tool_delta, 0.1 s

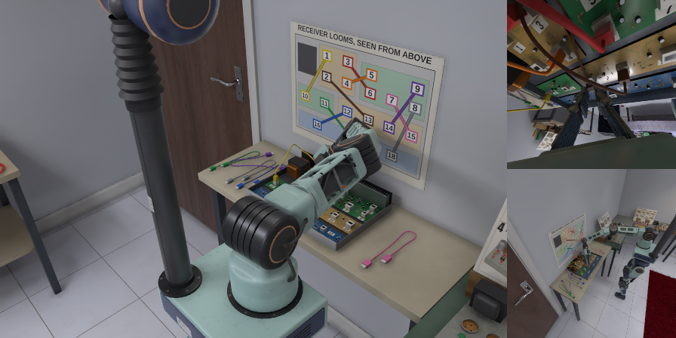R 102 944 1280, -59 81 1, 35 27 -90, 15. Base. Camera 991, -3 55 84, 100 6 0

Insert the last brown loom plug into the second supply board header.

R489494481500500500485 B500500500
